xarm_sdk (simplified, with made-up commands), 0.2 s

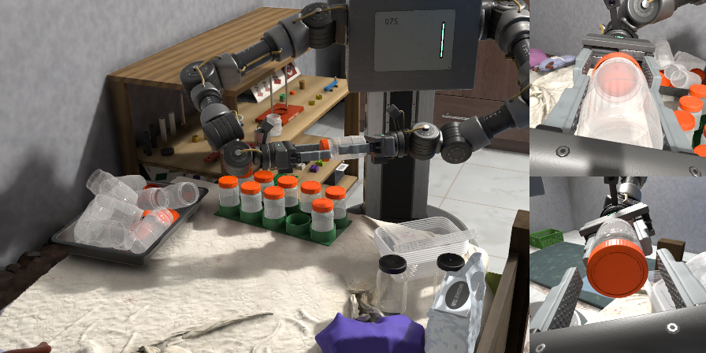R 463 -258 267, -17 98 0, 96 17 21, 74. L 454 -213 268, 18 -98 0, -93 -17 -32, 54. Base. Camera 1943 -280 923, -90 -7 -44, -6 100 -5
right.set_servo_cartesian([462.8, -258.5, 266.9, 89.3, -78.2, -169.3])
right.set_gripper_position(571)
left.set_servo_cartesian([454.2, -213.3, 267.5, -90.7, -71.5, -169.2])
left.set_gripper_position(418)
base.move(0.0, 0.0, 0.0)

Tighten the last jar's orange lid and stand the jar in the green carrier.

right.set_servo_cartesian([462.2, -258.4, 266.9, 89.6, -78.3, -169.6])
right.set_gripper_position(262)
left.set_servo_cartesian([454.2, -213.3, 267.6, -90.5, -71.6, -169.4])
left.set_gripper_position(346)
